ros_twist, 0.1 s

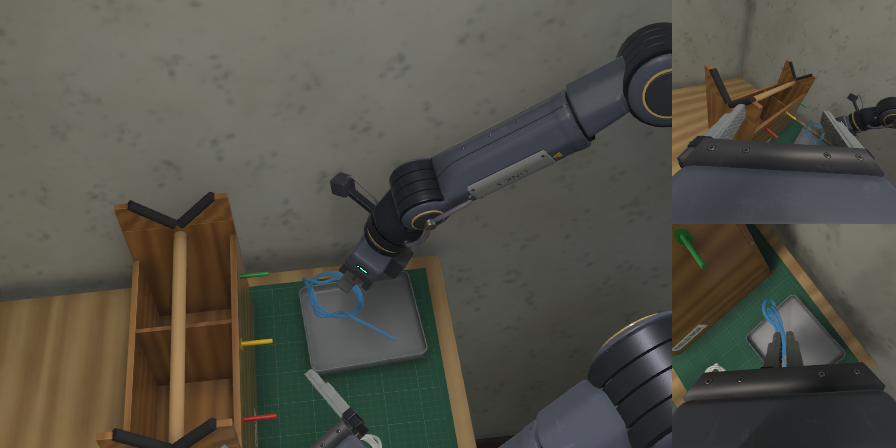R 528 158 910, 37 26 -89, 32 -94 -14, 6. L 357 426 1090, 96 -19 -20, -13 -95 28, 110. Camera -74 674 2007, 49 -41 -77, -70 -72 -6

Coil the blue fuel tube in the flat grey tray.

right_twist: {linear: {x: -0.001, y: -0.011, z: -0.091}, angular: {x: -0.10, y: 0.11, z: 0.01}}
right_gripper: {position: 0.006}
left_twist: {linear: {x: 0.000, y: 0.000, z: 0.000}, angular: {x: 0.00, y: 0.00, z: 0.00}}
left_gripper: {position: 0.110}
